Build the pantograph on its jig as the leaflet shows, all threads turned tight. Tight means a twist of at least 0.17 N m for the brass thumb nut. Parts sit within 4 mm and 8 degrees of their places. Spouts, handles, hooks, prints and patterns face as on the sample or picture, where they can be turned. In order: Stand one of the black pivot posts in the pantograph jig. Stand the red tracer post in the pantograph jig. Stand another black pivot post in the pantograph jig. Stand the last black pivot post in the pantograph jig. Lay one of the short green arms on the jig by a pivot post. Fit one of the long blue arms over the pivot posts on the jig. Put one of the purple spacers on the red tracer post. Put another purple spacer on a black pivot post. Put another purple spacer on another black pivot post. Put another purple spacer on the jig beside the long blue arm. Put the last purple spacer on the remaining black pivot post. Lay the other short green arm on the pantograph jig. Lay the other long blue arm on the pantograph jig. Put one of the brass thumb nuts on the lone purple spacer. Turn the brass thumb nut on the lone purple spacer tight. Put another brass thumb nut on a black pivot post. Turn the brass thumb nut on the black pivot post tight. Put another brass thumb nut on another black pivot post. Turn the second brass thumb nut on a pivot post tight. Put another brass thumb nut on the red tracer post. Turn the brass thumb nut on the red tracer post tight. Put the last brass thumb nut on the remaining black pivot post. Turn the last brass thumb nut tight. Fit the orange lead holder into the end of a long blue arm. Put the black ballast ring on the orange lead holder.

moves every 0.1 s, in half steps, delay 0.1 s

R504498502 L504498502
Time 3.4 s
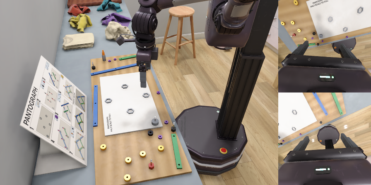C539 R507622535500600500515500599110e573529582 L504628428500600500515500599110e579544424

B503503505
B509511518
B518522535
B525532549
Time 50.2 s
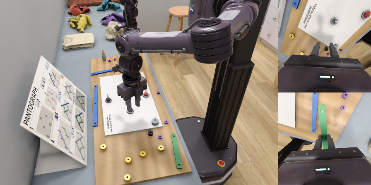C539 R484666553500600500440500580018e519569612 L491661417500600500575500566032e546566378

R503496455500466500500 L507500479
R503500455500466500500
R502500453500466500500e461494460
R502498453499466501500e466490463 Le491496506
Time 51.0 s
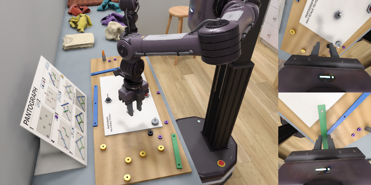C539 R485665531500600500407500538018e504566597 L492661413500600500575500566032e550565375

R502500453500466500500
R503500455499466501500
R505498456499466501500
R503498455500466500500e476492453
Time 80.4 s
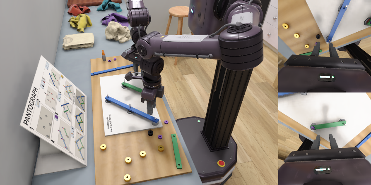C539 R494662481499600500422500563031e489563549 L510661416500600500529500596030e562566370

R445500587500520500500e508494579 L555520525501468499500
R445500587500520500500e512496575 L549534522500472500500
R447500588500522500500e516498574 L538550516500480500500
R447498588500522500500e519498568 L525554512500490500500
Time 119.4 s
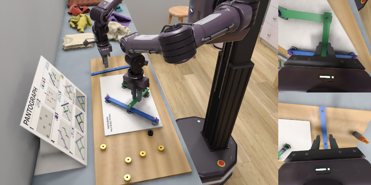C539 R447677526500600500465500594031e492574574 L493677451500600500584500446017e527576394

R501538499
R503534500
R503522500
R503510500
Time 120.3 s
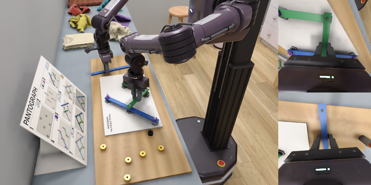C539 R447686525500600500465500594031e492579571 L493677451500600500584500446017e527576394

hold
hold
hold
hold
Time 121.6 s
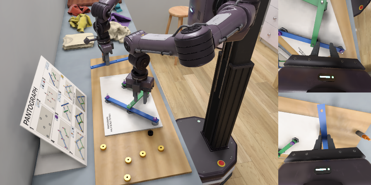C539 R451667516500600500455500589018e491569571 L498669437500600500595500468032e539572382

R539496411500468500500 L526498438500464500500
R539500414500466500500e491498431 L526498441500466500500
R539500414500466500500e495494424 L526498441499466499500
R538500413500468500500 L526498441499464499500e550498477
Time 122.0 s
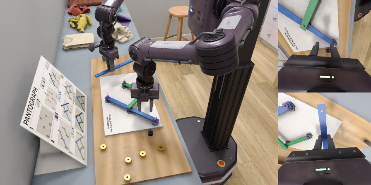C539 R459666496500600500434500575018e489568558 L503669423500600500600500495036e551572374

R536506417500470500500 L525498439500464500500e550494479
R533512428499472501500 L525500439500466500500
R523520455499482501500 L523500441500466500500
R512522480 L525498442500464500500
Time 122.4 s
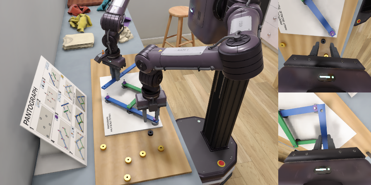C539 R467667477500600500418500557018e489568542 L509669409500600500597500522036e564572369

R504516496499498499500 L525498442499464499500
L525502442497466500500
L523510444499466501500
L523518447500466500500
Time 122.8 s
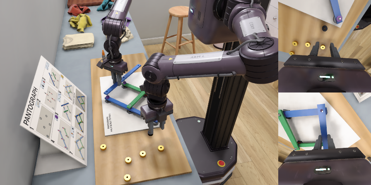C539 R468671474500600500416500554018e490570539 L514670396500600500588500548036e575573367

L517524461500478500500
L510526479
L504518493
hold
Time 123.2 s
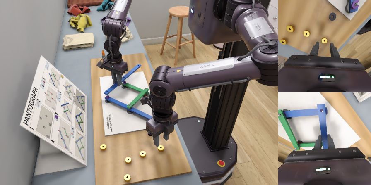C539 R468671474500600500416500554018e490570539 L517675386500600500579500562036e581574366

hold
hold
hold
hold
R501500504 L501496504
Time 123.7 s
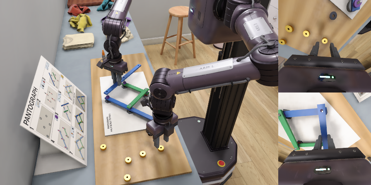C539 R468671474500600500416500554018e490570539 L517676386500600500579500562036e581574366

L500496506
hold
hold
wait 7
R503502503
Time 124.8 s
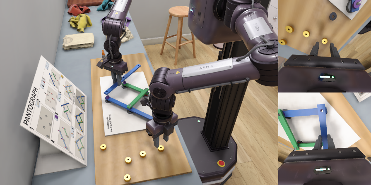C539 R468671475500600500416500554018e490570539 L517676386500600500579500562036e580574366

R503504506
R503506506
R503508503503502503500
R504506501508502511500
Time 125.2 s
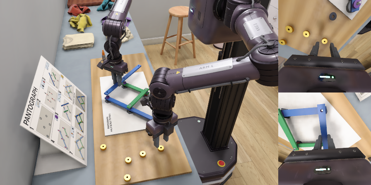C539 R468672475500600500416500555018e490571539 L517676387500600500579500562036e580574366

R504504501511500517500
R503504503508498514500
R503508503504500507500
R501508501
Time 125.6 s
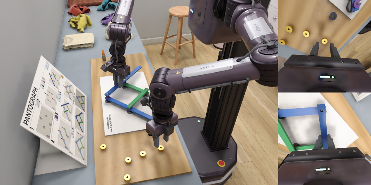C539 R469674475490599506417488554018e491571535 L517676386500600500579500562036e580574366

R499506499
R499506499494500494500
R500506503489500486500
R500502506486500483500
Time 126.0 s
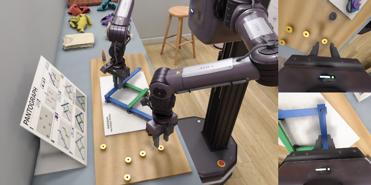C539 R468676474493600505417492555018e491573534 L517676386500600500579500562036e580574366

R503504506
R503504503499500496500
hold
hold
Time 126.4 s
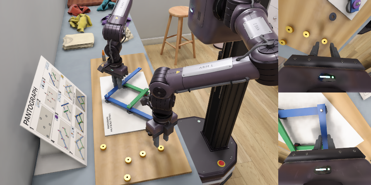C539 R468676475501600500417500555018e490574538 L517676387500600500579500562036e580574366

hold
R501498504499500501500
hold
hold
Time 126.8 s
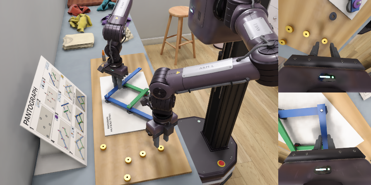C539 R468676475500600500416500555018e490574538 L517676386500600500579500562036e580574366

hold
L503510503500492500500
L503522503500486500500
L501532501500486500500
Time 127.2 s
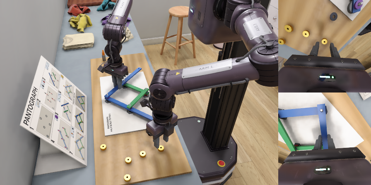C539 R468676475500600500416500555018e490574538 L517678387500600500576500565036e580574366

L501536501500490500500
L503530503500494500500
L501520501
L501510501e487498501
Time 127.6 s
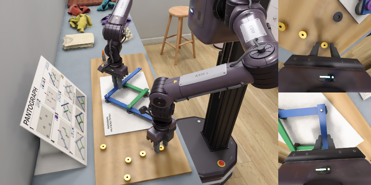C539 R468676475500600500416500555018e490574538 L517685386500600500572500570036e577576367

hold
hold
R503500503500500500515 L503498503500500500463
hold
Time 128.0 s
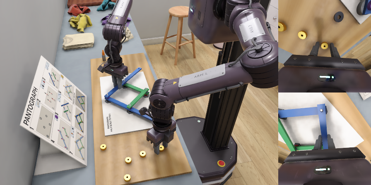C539 R468676475500600500417500555018e490574538 L517686386500600500572500570036e576576367

hold
hold
hold
hold
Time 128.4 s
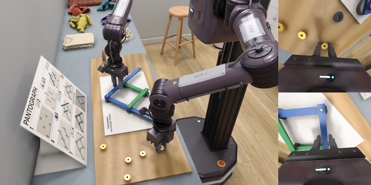C539 R468677475500600500416500555033e490574538 L517686387500600500572500570022e576576367

hold
hold
R500478503 L501480501
R499458507 L501458504
R493440527 L500438517499498501500
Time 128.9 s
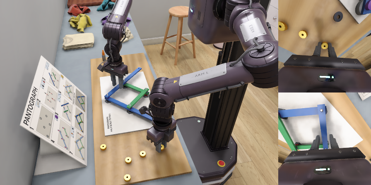C539 R468674475500600500416500555033e490573539 L517683386500600500572500570022e577575367

R487436549500500500496 L498430527497492500500
R477450573500502500500 L497442534499482499500
R471474590500504500500e501474566 L495462538501472499500
R466490597 L495476541500468500500e480494500
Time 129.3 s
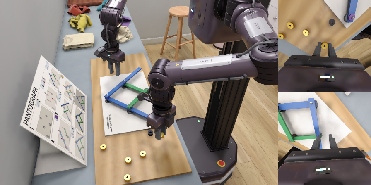C539 R464662487500600500417500556029e489566550 L517670392500600500564500577022e580573366

R468496599500502500500 L497482542500466500500
R468498599500504500500 L497488545500466500500
R468498599 L497494548500466500500
R468498599500504500500 L495498547500466500500
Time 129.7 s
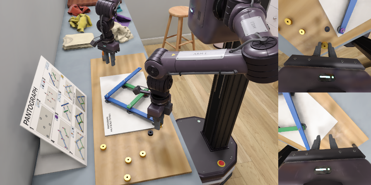C539 R456661509500600500418500558029e491563566 L515667402500600500543500591022e575572367

R468500599 L497500548500468500500
R468500599500504500500 L497500548500468500500
R468500599e517494540 L495502547501466501500
R466498597500502500500 L495506547501466501500
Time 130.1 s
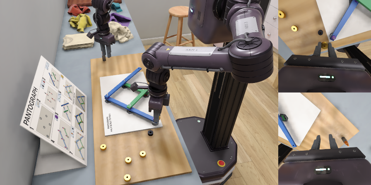C539 R448662530500600499420500560029e495563580 L514668412500600500518500598022e568573368

R468498596501504501500 L497512542500468500500
R471506593 L497518531500478500500
R472512583500502500500 L498522518500490500500
R481518558500502500500 L501514507
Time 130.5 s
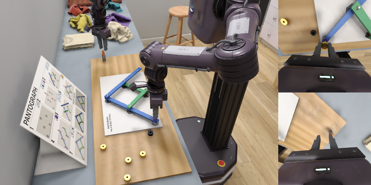C539 R441663551500600500421500562029e499562588 L513671420500600500499500600022e561575370

R491520531
R498512513 L503500500
R503502503
hold
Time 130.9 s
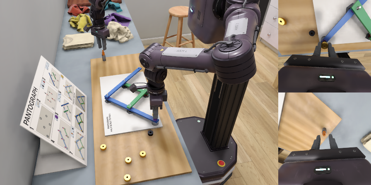C539 R439666558500600500422500562029e499565589 L513672420500600500498500600022e560576371

hold
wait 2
R501498499 L501498499
R503498497 L503498497
hold
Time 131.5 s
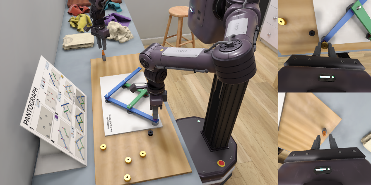C539 R439666557500600500422500562029e499565589 L513672420500600500498500600022e560576371

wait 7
L501500501
L500502500
L500506500
L501508501
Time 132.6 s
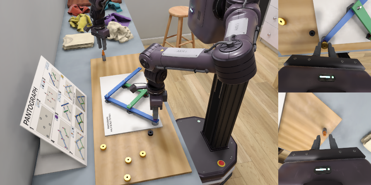C539 R439666557500600500422500562029e499565589 L513673420500600500498500600022e560576371

L503510500
L501510499
L503510500
L503508500
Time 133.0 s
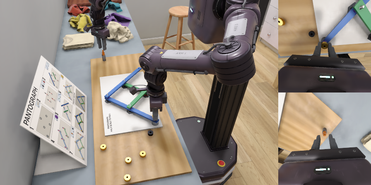C539 R439666557500600500422500562029e499565589 L513675420500600500498500600022e559577371

L503498500
hold
hold
hold
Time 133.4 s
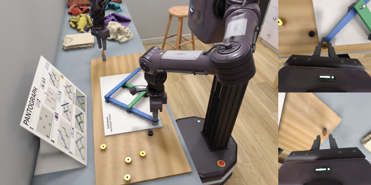C539 R439666557500600500422500562029e499565589 L513675420500600500498500600022e559577371

hold
hold
L503498500500542500500
L501498501500586500500
L501498501500600500500
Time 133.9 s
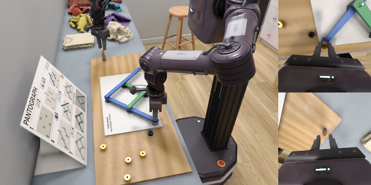C539 R439666557500600500422500562029e499565589 L513675420500600500511500599022e559577371

L503498500500596500500e491490503
L503498500500572500500
L503498500500546500500
L503498500500536500500
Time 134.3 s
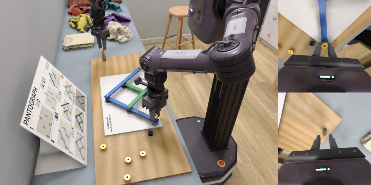C539 R439666557500600500422500562029e499565589 L513675420500600500574500568022e559576371

L503498500500534500500
L503498500500532500500
L501498501500536500500
L503498500500562500500
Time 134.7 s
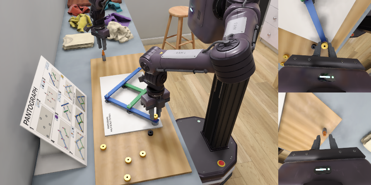C539 R439666557500600500422500562029e499565589 L513675420500600500589500546022e559576371

L503498500500584500500e489490506
L503498500500570500500
L503498500500546500500
L503498500500534500500
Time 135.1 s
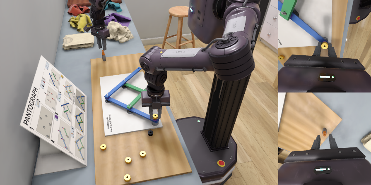C539 R439666557500600500422500562029e499565589 L513676420500600500600500501022e558574371

L503498500500534500500
L503498500500534500500
L503498500500538500500
L503498500500562500500
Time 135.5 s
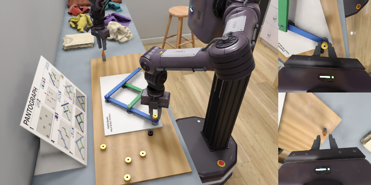C539 R439666557500600500422500562029e499565589 L513676420500600500597500474022e558574371

L503498500500586500500e489488506
L503498500500598500500
L503498500500600500500
L503498500500600500500
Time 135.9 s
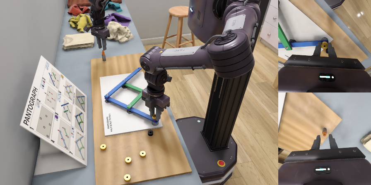C539 R439666557500600500422500562029e499565589 L513676420500600500565500424022e557572372

L503498500500596500500e490490504
L503498500500572500500
L503498500500548500500
L503498500500536500500
